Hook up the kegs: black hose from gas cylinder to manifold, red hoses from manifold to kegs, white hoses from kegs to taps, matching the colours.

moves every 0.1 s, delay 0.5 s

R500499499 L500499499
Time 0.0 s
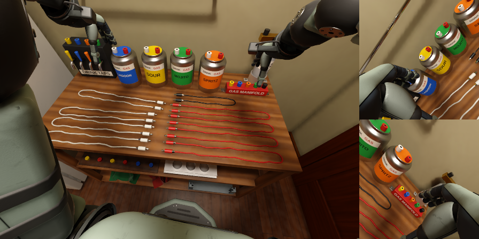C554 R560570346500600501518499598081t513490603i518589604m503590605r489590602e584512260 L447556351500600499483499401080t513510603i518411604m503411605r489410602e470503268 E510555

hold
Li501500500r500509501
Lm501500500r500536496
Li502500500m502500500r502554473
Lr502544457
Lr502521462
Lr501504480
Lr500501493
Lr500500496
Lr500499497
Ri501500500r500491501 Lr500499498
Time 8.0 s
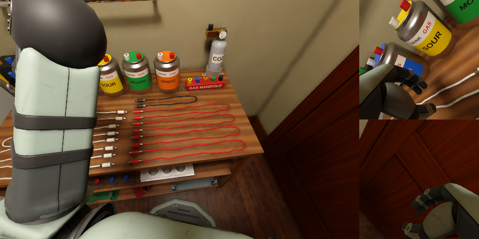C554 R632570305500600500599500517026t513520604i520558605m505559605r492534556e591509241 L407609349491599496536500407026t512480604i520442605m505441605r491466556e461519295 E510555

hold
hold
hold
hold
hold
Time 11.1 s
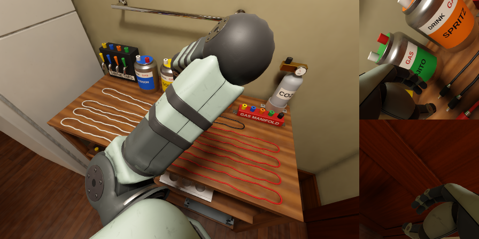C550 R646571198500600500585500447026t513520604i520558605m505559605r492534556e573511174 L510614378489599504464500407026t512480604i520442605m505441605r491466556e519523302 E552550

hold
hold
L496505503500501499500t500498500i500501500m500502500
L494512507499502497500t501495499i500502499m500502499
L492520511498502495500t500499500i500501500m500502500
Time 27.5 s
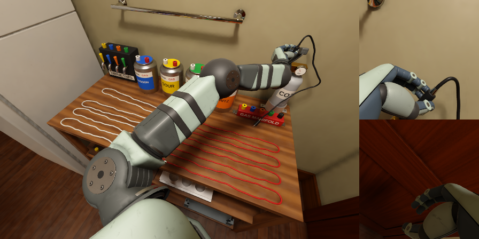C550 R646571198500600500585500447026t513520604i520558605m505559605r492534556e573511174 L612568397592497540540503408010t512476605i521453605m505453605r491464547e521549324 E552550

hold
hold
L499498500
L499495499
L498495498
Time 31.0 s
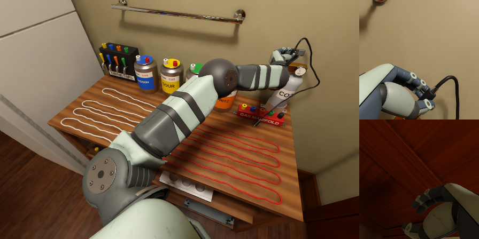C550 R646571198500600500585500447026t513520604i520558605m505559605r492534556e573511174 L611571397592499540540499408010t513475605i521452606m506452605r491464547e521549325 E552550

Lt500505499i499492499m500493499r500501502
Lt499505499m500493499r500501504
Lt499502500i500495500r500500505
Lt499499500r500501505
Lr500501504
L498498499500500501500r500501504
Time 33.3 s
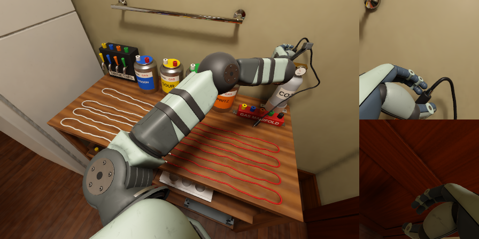C550 R646571198500600500585500447026t513520604i520558605m505559605r492534556e573511174 L611569396591509540540500408024t513479605i520442606m506442605r492466555e520545323 E552550

L499484499
L499488499
hold
hold
hold
Lt499496500i500504500m500504500
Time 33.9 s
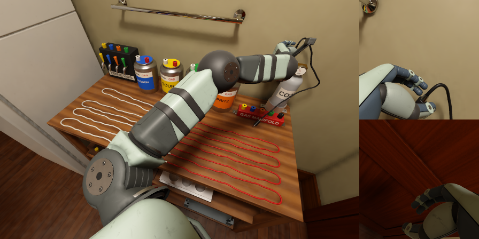C550 R646571198500600500585500447026t513520604i520558605m505559605r492534556e573511174 L612565396591508540540500408022t513479605i520443606m505443606r492466555e519544323 E552550

Lt499495500i500506500m500506500
Lt500495500i500506500m500506500
Lt500495500i500506500m500506500
Lt500495500i500506500m500506500
Lt500495500i500506500m500506499
Lt500495500i500507500m500502499
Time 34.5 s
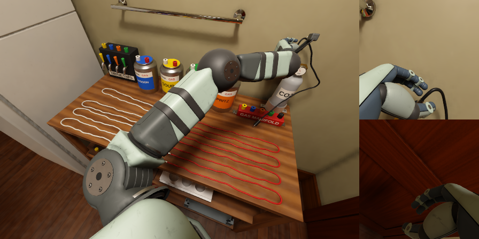C550 R646571198500600500585500447026t513520604i520558605m505559605r492534556e573511174 L612563396591509540540500408019t513477605i520445606m505445606r492466555e519543322 E552550

L498499499t500495500i500506499m500500499
L498502499t500494499i500507498
L498507499t500492499
L499511499t500492497i498505498m500504498
L499513500t500482493i495510496m500508496r500500498e506507498
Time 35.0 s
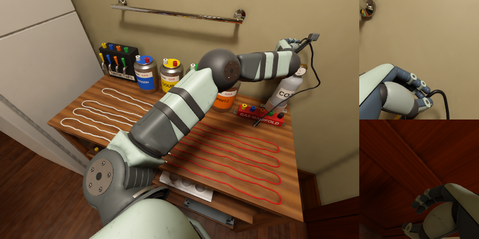C550 R646571198500600500585500447026t513520604i520558605m505559605r492534556e573511174 L612563396591509540540500408004t513470605i520454606m505453606r492466555e519543322 E552550

L500516500t501474488i493515494m499513494
L500519500t501472487i494517493m499513494r500500497
L501522501
L502526501r500500498
L502527500r500500498
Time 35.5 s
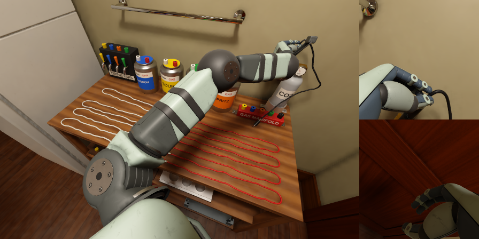C550 R646571198500600500585500447026t513520604i520558605m505559605r492534556e573511174 L612564396592507540540500408002t515468605i523454606m505452605r492466555e520543323 E552550

L502529500r500500498
L503527499r500500498
Li496519492r500500498
Lr500499498
Lr500499498
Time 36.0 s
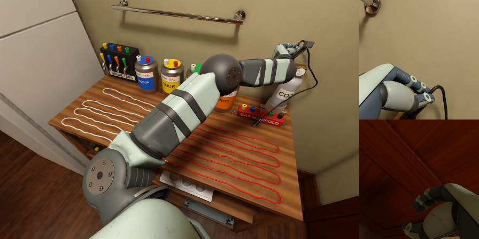C549 R647571199500600500585500447026t513520604i520558605m505559605r492534556e574511176 L612567397591505540540501408001t518467605i519453607m508454605r492466552e522546323 E552550

L504521499
L503515499r500499499
L503509499r500499499
L502503500
L501498499
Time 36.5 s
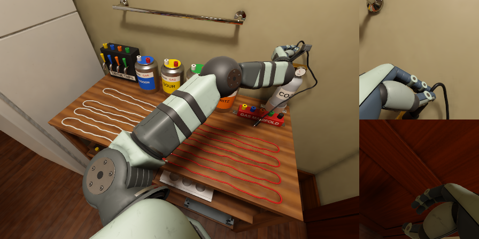C549 R647571199500600500585500447026t513520604i520558605m505559605r492534556e575511176 L612568397591504541541502409001t522466605i523454607m509452606r492465549e523547324 E552550

L500492499
L500489498t494477489i494515494m496510495
L499488498t493491496i497504498m497502498r500501503
Lt492507499i499492499m499492500r500502506
Lt493513499i500489498m500488500r500501505
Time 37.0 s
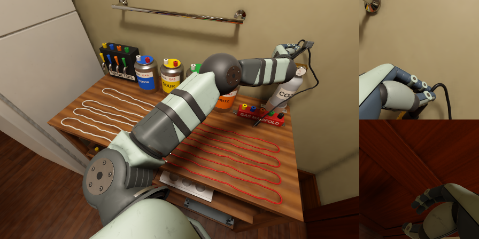C550 R647571198500600500585500447026t513520604i520558605m505559605r492534556e574511175 L612567396591507540540501408000t522467605i523454607m508454605r492464547e521545323 E552550

L498494498t495514499i500487498m500488500r500501505
Lt498510500i500492499m500493500r500501504
Lt499504500i500497500m500498500
Lt500500501i500500501r500500501
hold
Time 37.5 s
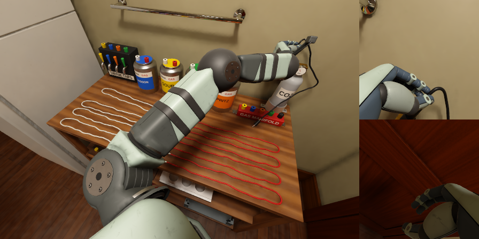C550 R646571198500600500585500447026t513520604i520558605m505559605r492534556e572511174 L611564396591509540540500408006t515469604i520451606m505450605r492465551e519543322 E552550

L498501500
hold
L498501501
hold
hold
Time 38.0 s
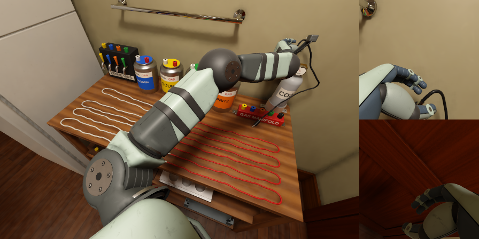C550 R646571198500600500585500447026t513520604i520558605m505559605r492534556e573511174 L611564396591509540540500408027t512481604i520441605m505441605r492466556e519542322 E552550

L493499498
L487500495
L480500492
L474502489
L469505488
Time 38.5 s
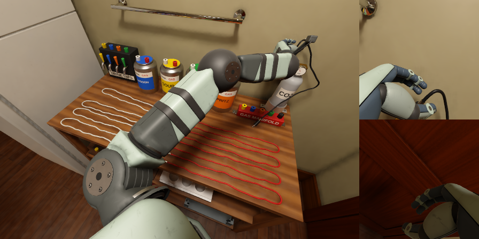C550 R646571198500600500585500447026t513520604i520558605m505559605r492534556e573511174 L611564396591509540540500408026t512480605i520441606m505441605r492466555e520543322 E552550

L468507487499500500500
L472507488
L477506490
L487503495
L495501498
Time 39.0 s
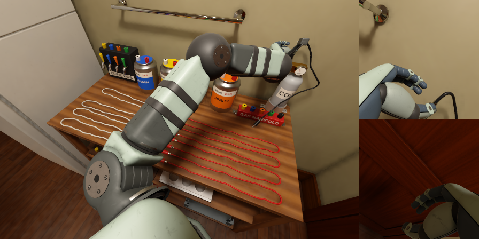C550 R646571198500600500585500447026t513520604i520558605m505559605r492534556e573511174 L603565392592508539540500408026t512480605i520441606m505441605r492466555e513536324 E552550

hold
hold
hold
hold
hold
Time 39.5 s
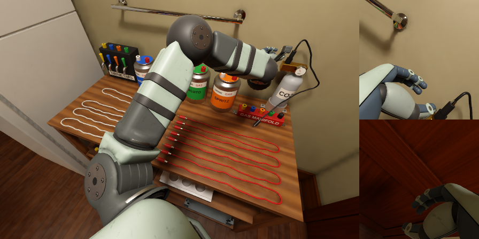C550 R646571198500600500585500447026t513520604i520558605m505559605r492534556e573511174 L592567388592509539539500408026t512480605i520441606m505441605r492466555e504530326 E552550

L499498500
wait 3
L494499490499499503500t500502500i500498500m500498501
L489499480498499506500
L484498469496498509500
L480498462494497511500
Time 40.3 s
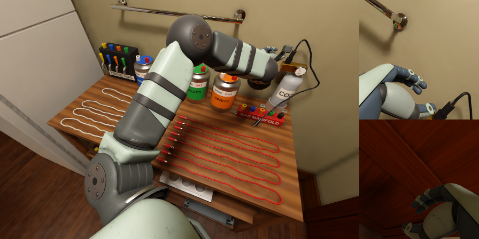C550 R646571198500600500585500447026t513520604i520558605m505559605r492534556e573511174 L592567388592509539539500408026t512480605i520441606m505441605r492466555e504529326 E552550

L478498457494497512500e495479480
L477499455494497513500
L477501454494497514500
L479507457493497515500e501480470
L483522466493497515500e510487472
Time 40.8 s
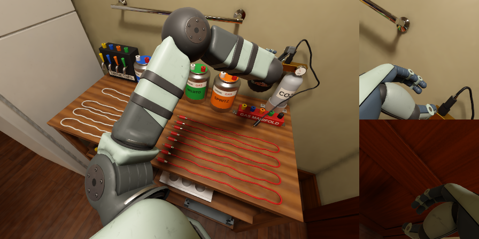C550 R646571198500600500585500447026t513520604i520558605m505559605r492534556e573511174 L588567380590517540541500409029t512482605i520440606m505440606r492466555e501525324 E552550

L488536476494497514500e520496475
L493546486495498512500e525507486
L496549492495498511500
L497550496495498510500
L498549497496498509500
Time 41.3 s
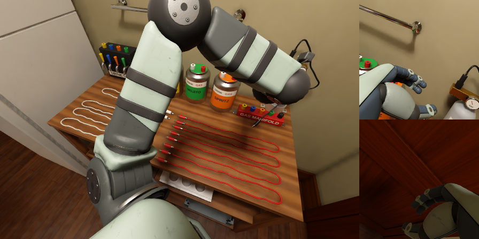C550 R646571198500600500585500447026t513520604i520558605m505559605r492534556e573511174 L577568358581542541545501411030t512482605i520439606m505439606r492466555e499514312 E552550

L499550498496498509500
L500549498496498508500
L503544501497499506500
L506538503498499505500
L507527505
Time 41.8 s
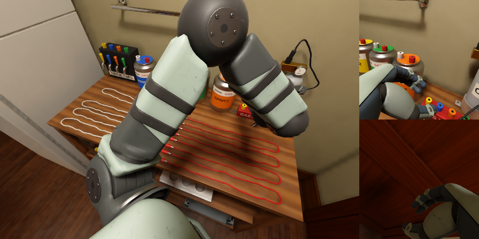C550 R646571198500600500585500447026t513520604i520558605m505559605r492534556e573511175 L573591351568562540548503413030t512482605i520439606m505439606r492466555e511518306 E552550

L507519505
L504509503
hold
L499499500
hold
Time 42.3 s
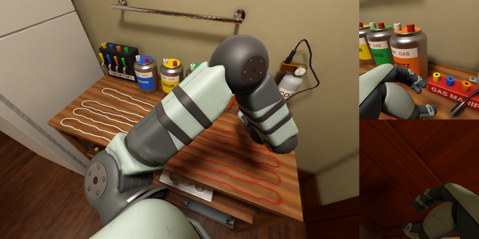C550 R646571198500600500585500447026t513520604i520558605m505559605r492534556e573511174 L574616350558572538551505414030t512482605i520439606m505439606r492466555e523532308 E552550

L500500501
L504503504498500501500
L509508507497501503500
L514512512496501504500
L519516514494500505500
L521519516494500505500
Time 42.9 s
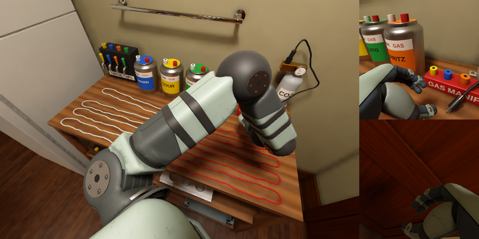C550 R646571198500600500585500447026t513520604i520558605m505559605r492534556e573511174 L576621352557573538551505414030t512482605i520439606m505439606r492466555e526537308 E552550

L521521516495500504500
L517520512497500503500
L513518508
L509514505
L505509504
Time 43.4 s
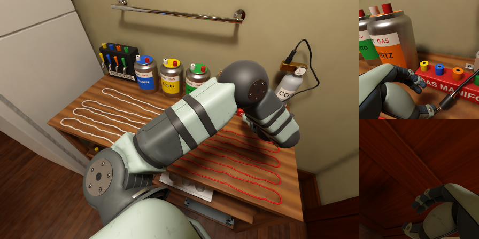C550 R646571198500600500585500447026t513520604i520558605m505559605r492534556e573511174 L584627357552579532551502414030t512482605i520439606m505439606r492466555e528542310 E552550

L501504502
L499501501
hold
hold
L499499500497501501500
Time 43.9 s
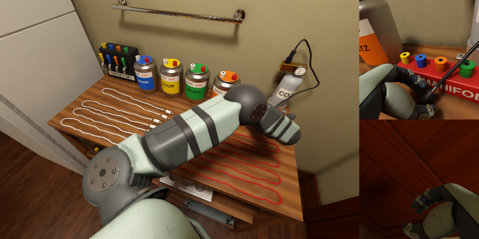C550 R646571198500600500585500447026t513520604i520558605m505559605r492534556e572511174 L591637362549582529551501414030t512482605i520439606m505439606r492466555e533555309 E552550

L499498500494501502500t500496500i500502500m500503500
L499498501495500502500t500493500i500506500m500506500
hold
L499499500t500494500i500506500m500506500
Lt500494500i500506500m500506500
Lt500494500i500506500m500506500
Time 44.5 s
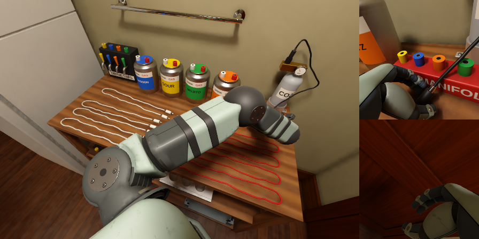C550 R646571198500600500585500447026t513520604i520558605m505559605r492534556e573511174 L592638362548583527550499413030t512482605i520439606m505439606r492466555e534557310 E552550

Lt500499499m500507499
Lt501491497i499504498m500504497
Lt502483494i499507497m500506496r500500498
Lt503476491i498509496m499508495
Lt502478492r500500497
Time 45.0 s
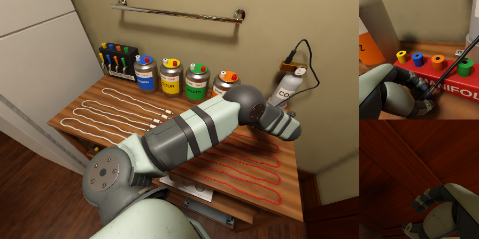C550 R646571198500600500585500447026t513520604i520558605m505559605r492534556e573511174 L592638362547585524550497414013t512474605i520447606m505448606r492466555e533556310 E552550

L497496500
L497491499t502480492r500500498
L496486498r500500498
L495483498
L494481498r500500498
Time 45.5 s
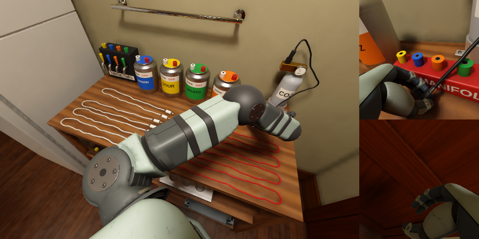C550 R646571198500600500585500447026t513520604i520558605m505559605r492534556e573511174 L592638362547585524550497414010t513472605i520449605m506449605r492466554e533556310 E552550

L495481498
L496485498r500499498
L496489499
L497493500
Li499511496r500499498
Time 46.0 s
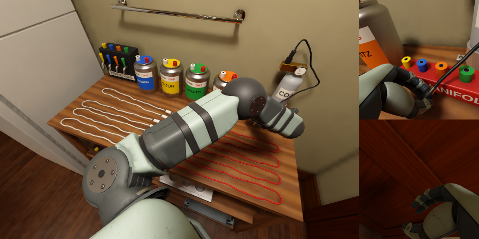C550 R646571198500600500585500447026t513520604i520558605m505559605r492534556e573511174 L591632361547585524550497414010t512471604i519448605m505449605r492466551e532552310 E552550

hold
hold
R496507495498500503500e501499505 L496490500502498497500t503478491i498512496m500511495
R494517490496500506500e501498508 L492480500505496495500r500499500
R491527484495501510500e501497512 L487472500509493493500t503477491
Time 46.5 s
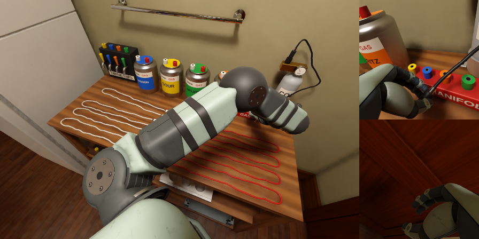C550 R646571198500600500585500447026t513520604i520558605m505559605r492534556e573511174 L589626361547585524550497414010t512471604i519448605m505449605r492465548e530546310 E552550

R488532479494501512500e506501511 L482471500511492492500
R485534474492501514500e510505507 L474477502512491490500
R482532471492502515500e509504509 L466487504512490490500
R478529469493503516500e508504508 L461496505512489490500e500496495
R475524467493504516500 L457500506513489489500e506499487
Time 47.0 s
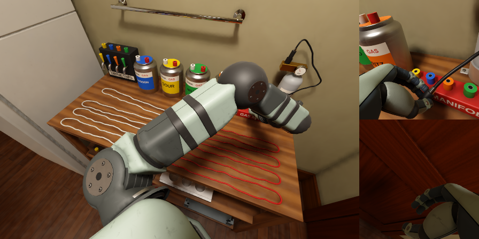C550 R645576195494600496585503447026t513520604i520558605m505559605r492534556e573510175 L588621361550581530553499415010t512472604i519449606m506449605r492464547e529543310 E552550

R472520466494505515500e506504502 L457501506513490489500e510504485
R470516465495506515500e503501504 L458502505513490490500e512509486
R467513466495507515500 L457502506513489490500e514514488
R466511468496507514500e503501502 L458502506512489489500e515518488
R464509469496508513500e501500503 L462502506511491490500e514519488
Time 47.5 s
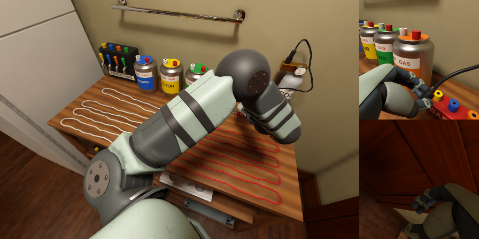C550 R635593180467593485580519443026t513520604i520558605m505559605r492534556e576511179 L573612364555563555567505426010t512471605i519449606m506449605r492463547e526536308 E552550

R462507470497509513500e500500501 L467501505510492491500
R463504474497509511500e500499504 L473501504508493493500
R467501478498509509500e499497510 L480501503506494495500
R473499484498507507500e499497514 L489501502504497497500
R480499489499505506500e501499513 L495500500
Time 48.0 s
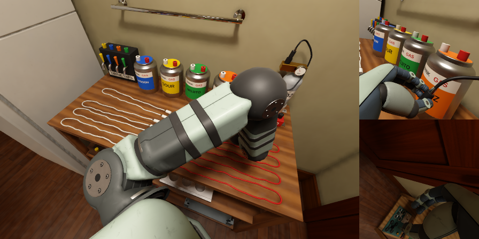C550 R618601163442580483566533432026t513520604i520558605m505559605r492534556e577512179 L551612367553537576580507441010t512472605i519449606m506449605r492463547e532541301 E552550

R488500494e502500508
hold
hold
R499499500
Lt506477490i499510496m499512495
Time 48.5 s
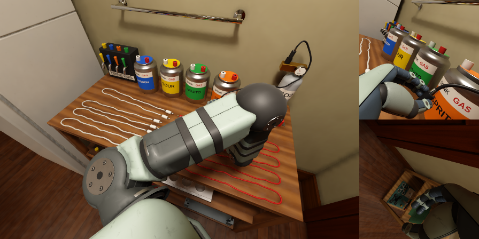C550 R602602151427567489548540422026t513520604i520558605m505559605r492534556e576511182 L541612369549523584585506448009t511472605i519450605m506449605r492463547e535548300 E552550

hold
B500497498
B501489493
B502477485
B503464477
L502498497 B503453470
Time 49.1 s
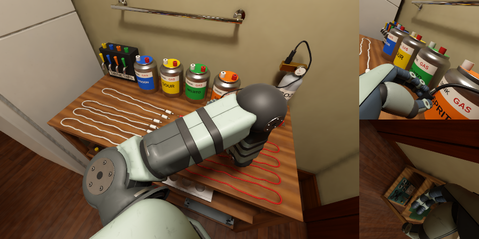C550 R600602150425566490547541422026t513520604i520558605m505559605r492534556e576511184 L541612369549523584585506448009t511472604i520450605m506449606r492463547e535548300 E552550

B504445466
B504441463
B504439461
B503441462
B503445464
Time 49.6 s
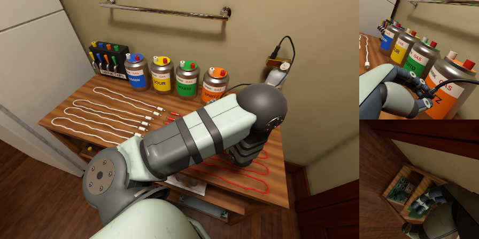C550 R600602150426566490547540421026t513520604i520558605m505559605r492534556e576511185 L542613369549523584585505448009t512471604i520449605m506449606r492463547e534548301 E552550

B503451468
B503459473
B502469481
B501482489
hold
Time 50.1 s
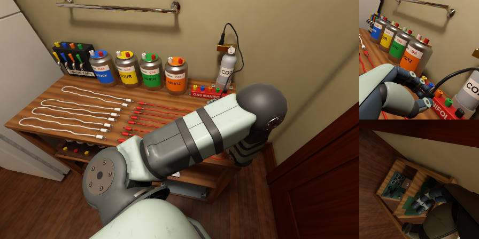C550 R600603150425566490547541422026t513520604i520558605m505559605r492534556e574511187 L541612369549523584585506448009t513471604i520449606m506449606r492463547e532548303 E552550

hold
hold
hold
hold
hold
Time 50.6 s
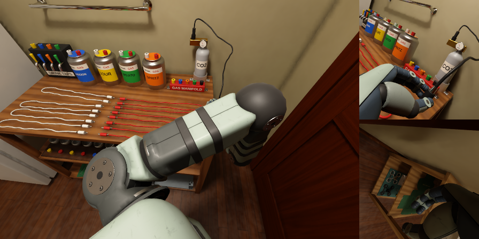C549 R599603151425566490547541422026t513520604i520558605m505559605r492534556e574511186 L541612370549523584585506448009t514471604i520449606m506449605r492463547e534548302 E552550

hold
Lt502478490i498512495
hold
hold
hold
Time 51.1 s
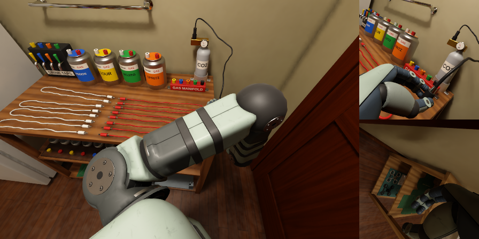C550 R600602150425566490547541422026t513520604i520558605m505559605r492534556e576511184 L541612369549523584585506448009t514471604i520449606m506449605r492463547e535548300 E552550

hold
L494499510501499499500
L489498522503498497500e500506506
L484498534505496496500e500511509
L482498541506496495500t501478491e497514518
L479497547507495495500e493515526
